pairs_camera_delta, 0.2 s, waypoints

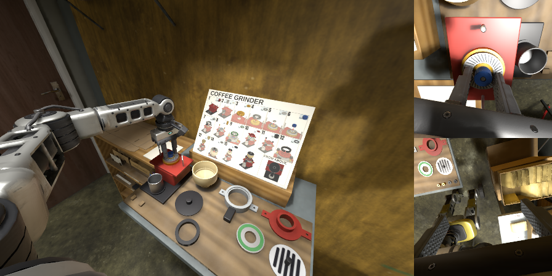R 372 8 0, 0 84 54, 86 27 -43, 110. L -153 62 641, 0 84 54, -71 38 -59, 32. Base. Camera 548, 0 -84 -54

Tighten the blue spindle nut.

R: position x=+0 y=+0 z=+0 | L: position x=+0 y=+0 z=+0 rotation rx=+0.0 ry=-23.5 rz=-15.2
